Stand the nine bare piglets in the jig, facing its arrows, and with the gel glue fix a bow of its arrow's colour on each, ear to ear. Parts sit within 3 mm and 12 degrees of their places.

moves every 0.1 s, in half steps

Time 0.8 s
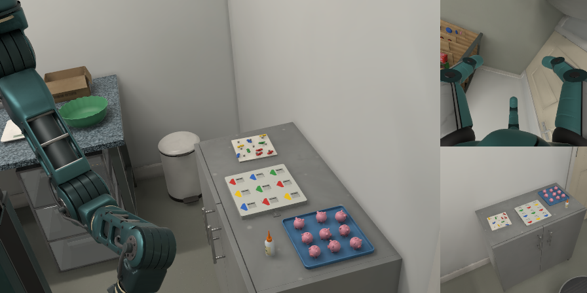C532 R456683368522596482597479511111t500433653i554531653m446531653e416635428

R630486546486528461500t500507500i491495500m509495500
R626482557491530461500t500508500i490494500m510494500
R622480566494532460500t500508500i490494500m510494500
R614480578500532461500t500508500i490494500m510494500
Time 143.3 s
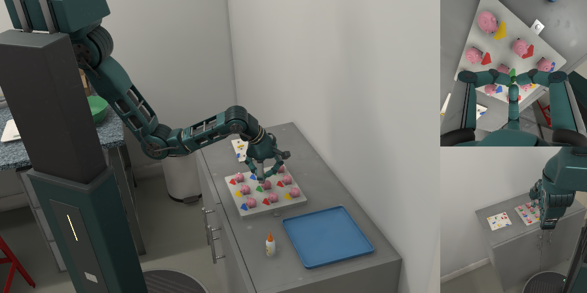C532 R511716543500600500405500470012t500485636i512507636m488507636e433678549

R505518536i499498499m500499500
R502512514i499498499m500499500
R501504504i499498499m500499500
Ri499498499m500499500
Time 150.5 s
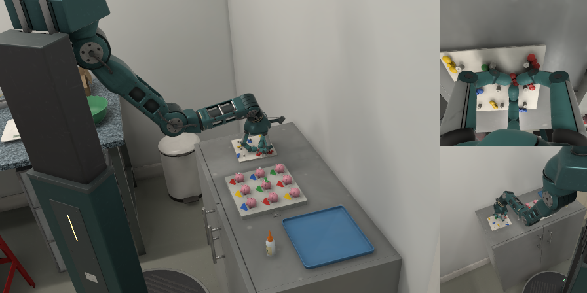C532 R512734607500600500460500409012t500486635i513507636m488507635e442672570

R498494500
R498486500500498498500
R498480500496486486500
R496478501490472471500
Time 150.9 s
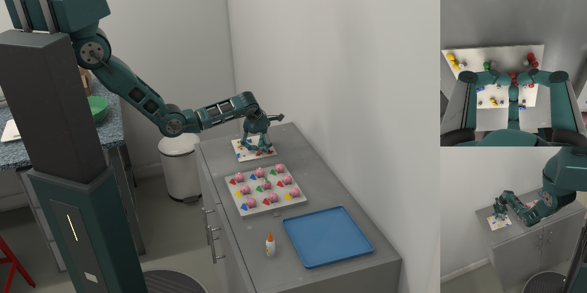C532 R512732607504600499463501407012t500486635i513507636m488507635e440673570

R494474501482456456500
R492470499475444447500
R490470499468438444500
R489470495464438446500
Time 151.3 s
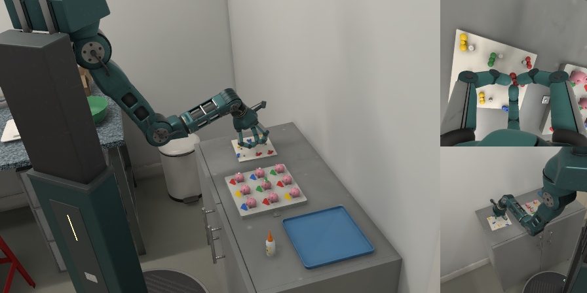C532 R511725607542591491499491400012t500486635i513507636m488507635e427679568

R489470491463438449500
R486470486459438451500
R483474480455438454500
R479478477454438456500
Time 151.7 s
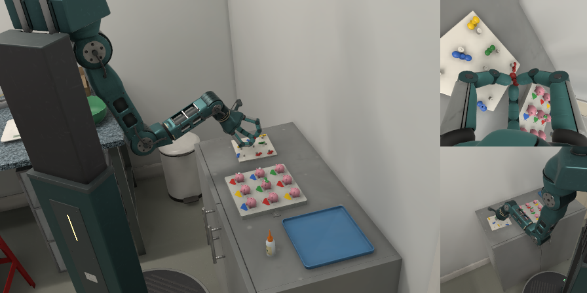C532 R509718604574567495533456416012t500486635i513507636m488507635e414684563

R476484473450438460500
R476490469447438463500
R475496465443438467500i497498498
R473500463442440472500
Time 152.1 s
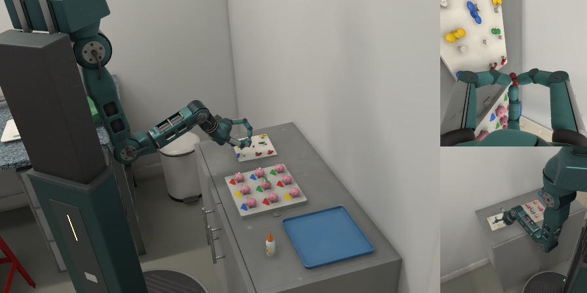C532 R504715598589545512546421460012t500486636i513507636m488507635e402686557

R473500463440440474500
R473500461438438476500
R475500461439438480500
R476500459437438484500
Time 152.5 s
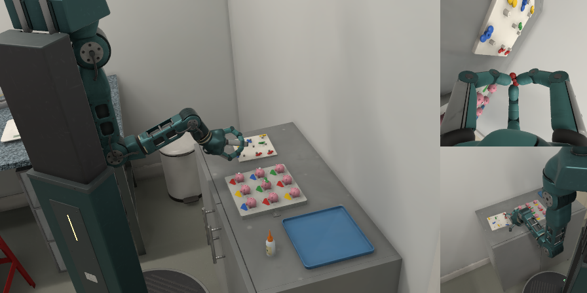C532 R498715590585540534536408518012t500486636i513507636m488507635e393686554

R478498459436438488500
R478498459436438490500
R482498458436438492500
R484498458435438497500
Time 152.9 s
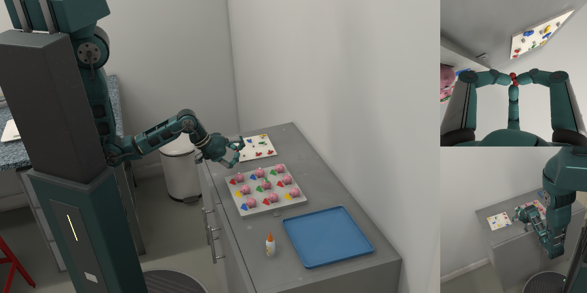C532 R493715582569553548509427568012t500486636i513507636m488507635e391685554

R488498459434438501500
R492498459434438505500
R498498458435438509500
R503496459435438513500
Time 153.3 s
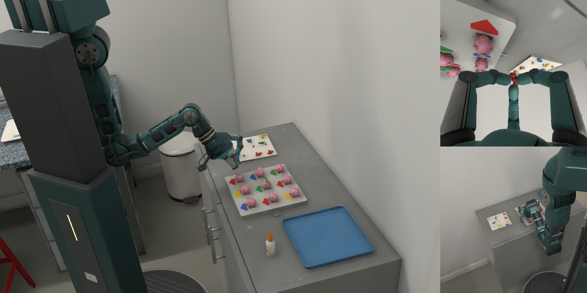C532 R491715572546578543472466590012t500486636i513507636m488507635e398686555

R507498463438440518500
R512502466438440522500
R512510470443442528500
R509516479448446531500
